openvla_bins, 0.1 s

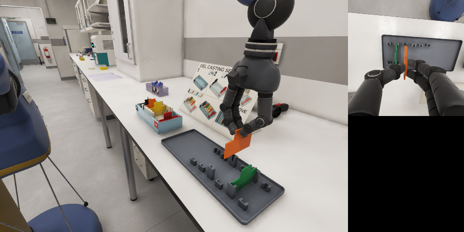R 176 31 438, -2 89 46, -54 -40 74, 0, tips 0 -11 176, 15 10 177, -15 10 178. Base. Camera 397, -1 -91 -42

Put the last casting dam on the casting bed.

118 121 142 128 128 128 0 128 128 128 128 128 128 128 128 128 128 128 128
